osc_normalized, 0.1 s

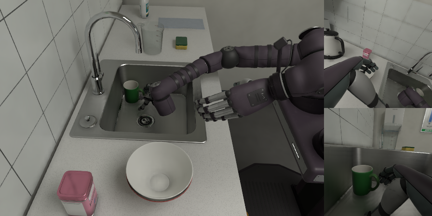R 789 -253 46, 54 -35 -77, -14 -94 32, 89, tips 15 -10 140, 21 94 141, 4 95 141, -13 95 136, -27 97 120. L 520 167 437, 39 -67 -63, -82 -57 10, 114, tips 15 24 137, 21 -109 141, 4 -109 141, -13 -110 136, -28 -111 118. Camera 654 709 870, 3 -74 -67, -100 -5 1

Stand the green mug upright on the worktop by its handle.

[0.005, -0.017, -0.001, 0.041, -0.004, 0.000, -0.14, 0.001, 0.008, 0.000, 0.000, -0.007, 0.000, 0.000, -0.007, 0.000, 0.000, -0.007, 0.000, 0.000, -0.010, 0.001, 0.000, 0.000, 0.000, 0.000, 0.000, 0.000, -1.00, 0.000, 0.000, 0.000, 0.000, 0.000, 0.000, 0.000, 0.000, 0.000, 0.000, 0.000, 0.000, 0.000, 0.000, 0.000]
